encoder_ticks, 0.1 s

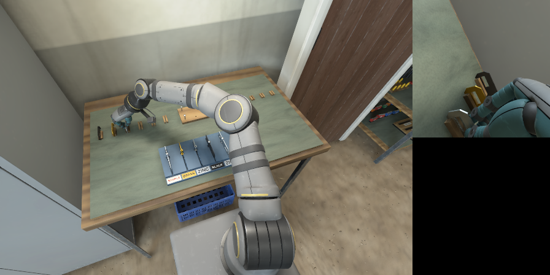R joints 17 65 62 69 -25 38 -73, 597 260 42, 33 7 -94, -1 100 7, 0, tips 13 32 105, 21 44 106, 6 44 106. Torso joints 508. Base. Camera 11 135 623, 58 -20 -79, -32 -95 0
2241,2791,2757,2838,1758,2481,1219,0,13,32,105,21,44,106,6,44,106,508,0,0,2048

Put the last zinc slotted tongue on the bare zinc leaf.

2243,2785,2759,2839,1760,2486,1221,0,14,41,101,19,41,104,5,39,103,508,0,0,2048
